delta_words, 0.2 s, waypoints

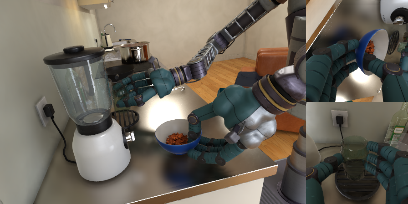R -169 311 746, -96 21 -17, -19 -6 98, 64, tips 0 -52 232, 37 37 234, 0 40 235, -37 40 235. L 97 370 467, -57 74 37, -60 -68 43, 0, tips 0 13 230, 37 -6 233, 0 -14 234, -37 -7 233. Camera 434, -5 42 91, 99 11 0

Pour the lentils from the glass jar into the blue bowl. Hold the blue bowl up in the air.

R left 10 down 20 cw 1 tipright 1 close 15t500523495i500491498m500487496r500486497 L right 0 cw 1 open 1t500485492i500502499m500522490r500502499
